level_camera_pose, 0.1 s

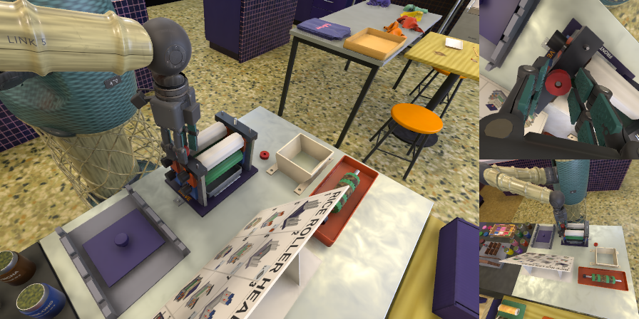R -115 397 400, 0 100 -1, 37 1 93, 38. Base. Camera 1432, 4 73 68, 100 -5 0
R471599350500600499537501593038 B500500500

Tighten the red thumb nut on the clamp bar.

R471600350500600500492500600038
